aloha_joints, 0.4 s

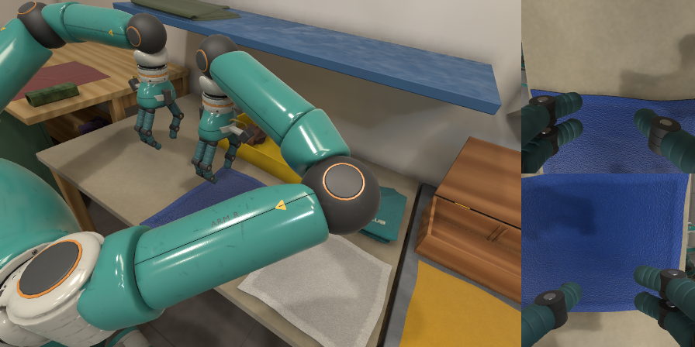R joints 134 75 -67 116 117 -102 -103, 424 -166 973, 0 0 -100, -100 3 0, 40, tips 0 -29 145, 12 28 147, -12 28 147. L joints 146 52 -80 103 -61 93 83, 430 19 973, -1 -1 -100, 100 -1 -1, 39, tips 0 29 145, 12 -28 146, -12 -27 146. Torso joints 315. Base. Camera 68 -472 1342, 68 38 -62, 55 -83 10
[2.548, 0.903, -1.392, 1.795, -1.065, 1.621, 1.457, 0.31, 0.000, 0.029, 0.145, 0.012, -0.028, 0.146, -0.012, -0.027, 0.146, 2.334, 1.313, -1.173, 2.025, 2.046, -1.786, -1.802, 0.32, 0.000, -0.029, 0.145, 0.012, 0.028, 0.147, -0.012, 0.028, 0.147, 0.315, 0.000, 0.000, 0.000]

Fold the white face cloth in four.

[2.549, 0.902, -1.392, 1.794, -1.065, 1.621, 1.458, 0.31, 0.000, 0.029, 0.145, 0.012, -0.028, 0.146, -0.012, -0.028, 0.147, 2.334, 1.314, -1.172, 2.026, 2.046, -1.786, -1.802, 0.32, 0.000, -0.029, 0.145, 0.012, 0.028, 0.147, -0.012, 0.028, 0.147, 0.315, 0.001, -0.066, 0.000]
